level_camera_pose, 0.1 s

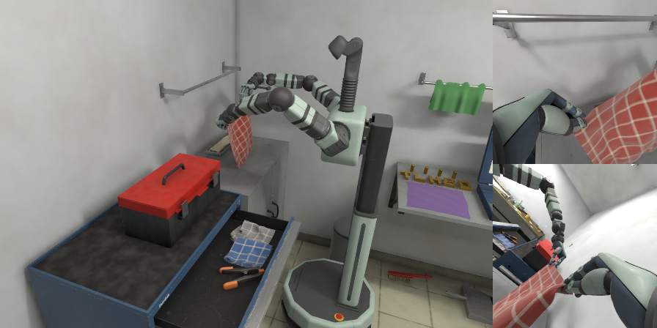R -1 480 1769, -28 81 -52, -39 -59 -71, 0, tips 9 33 106, 17 40 105, 3 42 106, -11 38 102. L -90 549 1574, 25 71 66, 94 0 -35, 0, tips 13 -33 105, 18 -42 106, 3 -39 106, -11 -38 102. Base. Camera 1734, 1 44 90, 100 -2 0
R500620692472581448461441429000t500500500i500500500m500500500r500500500 L478637643525571566594500465000t500500500i500500500m500500500r500500500 B500500500

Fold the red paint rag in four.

R497623692471581449459442430000t506529488i500487494m501492495 L475634641522578559593500464000t502484494i499509496m501505497r500499500
